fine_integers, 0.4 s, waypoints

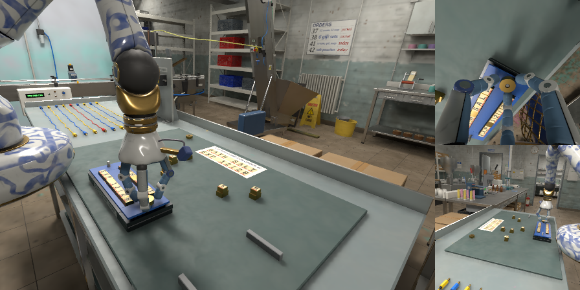R 318 -289 64, 0 0 -100, -100 -3 0, 33, tips 0 -25 147, 22 12 147, -20 12 147. Base. Camera 153 -697 346, 61 71 -35, 76 -64 4
31777,-28938,6384,22502,-21855,17,3309,0,-2476,14652,2186,1243,14728,-2036,1220,14696,0,0,0

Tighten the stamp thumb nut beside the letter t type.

31776,-28925,6448,30027,-9223,-29,3579,0,-2607,14653,2254,1300,14631,-2233,1359,14684,4,-1,0
